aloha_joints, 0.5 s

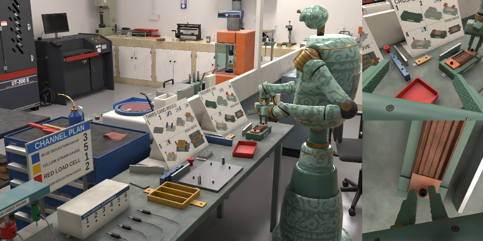R joints 34 21 -63 101 77 -119 164, 351 -76 866, 0 0 -100, 87 49 1, 21. L joints -51 16 25 138 101 -48 108, 262 265 1014, 78 -51 -35, -61 -75 -27, 110. Torso joints 436. Base. Camera -482 2400 1669, 47 -83 -29, -87 -49 -1
[-0.894, 0.273, 0.434, 2.410, 1.768, -0.829, 1.886, 1.00, 0.593, 0.362, -1.106, 1.768, 1.339, -2.071, 2.869, 0.19, 0.436, 0.000, 0.000, 0.000]

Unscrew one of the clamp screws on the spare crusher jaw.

[-0.894, 0.272, 0.434, 2.411, 1.768, -0.829, 1.886, 1.00, 0.651, 0.380, -1.175, 1.764, 1.369, -2.031, 2.282, 0.00, 0.436, 0.000, 0.000, 0.000]
